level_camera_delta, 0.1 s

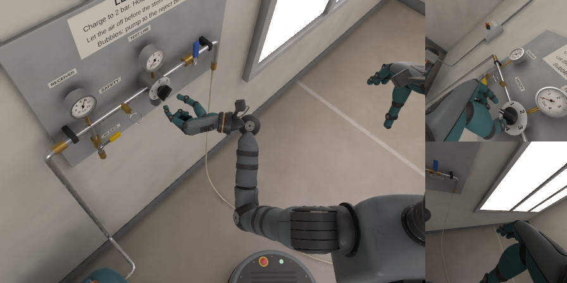R 424 540 431, 0 100 0, -2 0 100, 96, tips 15 -12 123, 21 106 124, 4 106 125, -13 107 122, -28 104 102. L -41 749 546, -71 1 70, 69 -13 71, 21, tips 15 -22 124, 15 -72 125, 6 -44 74, -10 -39 64, -21 -39 57. Camera 1866, 8 87 49, 100 -9 0

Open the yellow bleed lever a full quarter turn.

R500500499500500500500 L478518459474500528501t500501500i500499500m500500500r500500502l500500502
